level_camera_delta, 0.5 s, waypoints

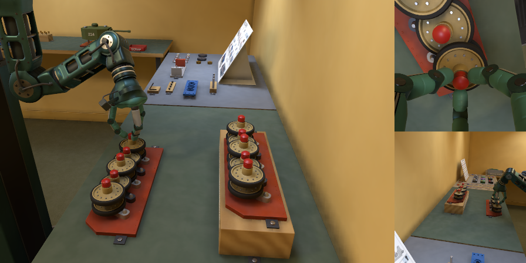R -178 406 771, 0 100 0, -56 0 83, 20, tips 0 -18 151, 16 10 151, -16 9 151. Base. Camera 500, 1 46 89, 100 -2 0

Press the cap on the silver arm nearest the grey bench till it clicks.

R497465508500496500524t500486501i511506502m488507502 B500500500
